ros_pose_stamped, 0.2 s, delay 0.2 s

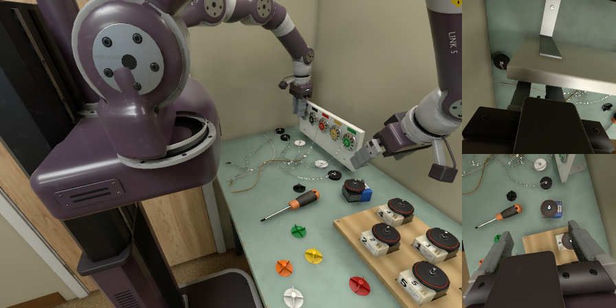R 494 -130 206, 3 55 -83, 100 -6 0, 94. L 559 344 129, -3 -1 -100, 1 -100 1, 28. Base. Camera 92 -475 528, 16 83 -53, 96 -25 -11
right_pose: {position: {x: 0.4937, y: -0.1295, z: 0.2060}, orientation: {x: -0.698, y: -0.655, z: -0.209, w: 0.199}}
right_gripper: {position: 0.0940}
left_pose: {position: {x: 0.5591, y: 0.3440, z: 0.1289}, orientation: {x: 1.000, y: 0.006, z: -0.016, w: 0.003}}
left_gripper: {position: 0.0276}
base: {forward: 0.0000, left: 0.0000, turn_left: 0.000}

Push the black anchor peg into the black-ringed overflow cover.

right_pose: {position: {x: 0.4935, y: -0.1295, z: 0.2062}, orientation: {x: -0.698, y: -0.655, z: -0.209, w: 0.199}}
left_pose: {position: {x: 0.4904, y: 0.3396, z: 0.1351}, orientation: {x: 0.993, y: 0.116, z: 0.000, w: 0.001}}
left_gripper: {position: 0.0366}
base: {forward: -0.0001, left: 0.0000, turn_left: 0.000}
